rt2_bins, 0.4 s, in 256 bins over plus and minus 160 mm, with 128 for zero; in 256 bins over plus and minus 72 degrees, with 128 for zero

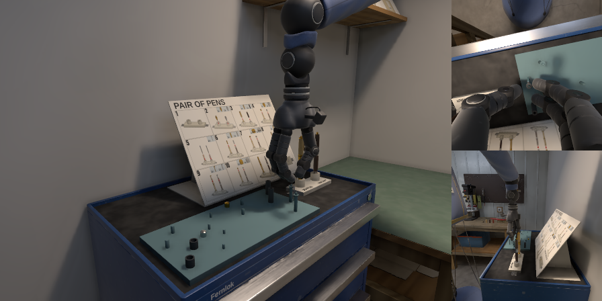R 606 -228 93, 0 0 -100, 41 91 0, 17, tips 0 -21 177, 15 19 178, -15 20 178. Base. Camera 304 400 312, 62 -75 -23, -77 -63 -2

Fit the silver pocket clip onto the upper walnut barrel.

0 129 128 111 128 128 128 225 128 128 128 128 128 128 128 128 128 128 128 128
